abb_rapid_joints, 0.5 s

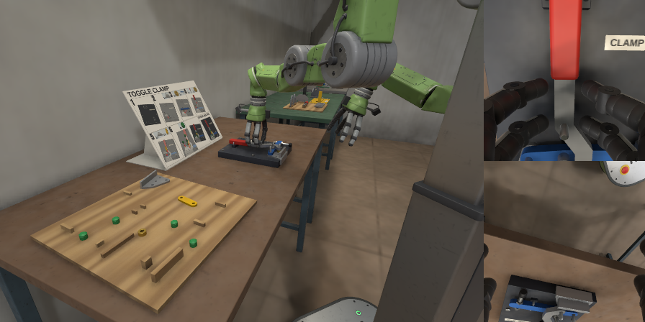R joints -5 -47 62 95 155 122 -8, 371 -97 111, 15 31 -94, -91 42 0, 126, tips 18 -74 147, 18 74 147, -18 74 147, -18 -74 147. L joints -5 -5 77 15 32 -104 169, 547 164 59, 2 1 -100, 66 -75 1, 28, tips 18 22 146, 18 -22 146, -18 -22 146, -18 22 146. Torso joints 800. Base. Camera -330 617 391, 84 -38 -39, -40 -91 1
T_ROB_R: MoveAbsJ [-4.9,-47.2,61.7,95.4,155.2,122.5,-8.4], vmax, fine, tool0;
T_ROB_R: g_MoveTo 126.1;
T_ROB_R: Set_thumb [18.4,-73.8,146.7];
T_ROB_R: Set_index [18.4,73.6,146.7];
T_ROB_R: Set_middle [-18.4,73.6,146.7];
T_ROB_R: Set_ring [-18.4,-73.7,146.7];
T_ROB_L: MoveAbsJ [-4.6,-4.7,76.8,15.3,31.8,-104.0,168.8], vmax, fine, tool0;
T_ROB_L: g_MoveTo 27.5;
T_ROB_L: Set_thumb [18.2,21.9,146.4];
T_ROB_L: Set_index [18.4,-21.7,146.5];
T_ROB_L: Set_middle [-18.4,-21.7,146.1];
T_ROB_L: Set_ring [-18.4,21.9,146.3];
Set_torso [800.0];
Set_base [0.0,0.0,0.0];

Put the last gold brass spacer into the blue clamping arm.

T_ROB_R: MoveAbsJ [-4.9,-47.1,61.3,95.3,155.5,122.0,-8.1], vmax, fine, tool0;
T_ROB_L: MoveAbsJ [-1.3,-9.1,82.1,19.2,35.3,-111.4,169.5], vmax, fine, tool0;
T_ROB_L: g_MoveTo 27.8;
T_ROB_L: Set_thumb [18.2,22.5,145.7];
T_ROB_L: Set_index [18.4,-22.1,146.4];
T_ROB_L: Set_middle [-18.4,-21.8,146.1];
T_ROB_L: Set_ring [-18.4,22.1,146.3];
Set_torso [802.2];
Set_base [-0.1,0.0,0.0];
